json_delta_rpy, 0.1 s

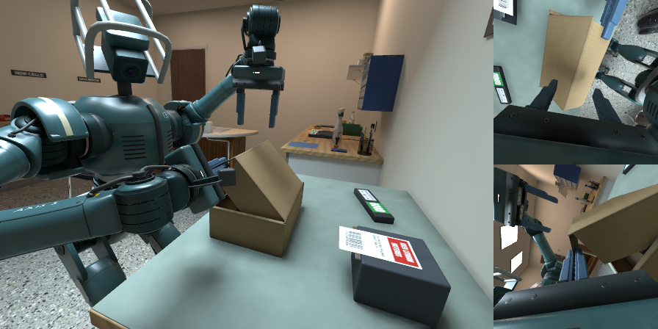R 416 -78 1019, -8 100 0, 52 4 -85, 2. L 441 36 1104, -2 0 -100, -99 -14 2, 67. Base. Camera 662 -469 1153, -41 87 -28, 90 44 4

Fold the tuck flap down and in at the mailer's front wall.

{"right": {"position": {"x": 0.1, "y": -0.2, "z": -0.6}, "rotation": {"roll": 0.2, "pitch": -0.7, "yaw": 0.0}, "grip": 0.00}, "left": {"position": {"x": 0.7, "y": -1.8, "z": -16.3}, "rotation": {"roll": -0.1, "pitch": 0.4, "yaw": -0.5}}}
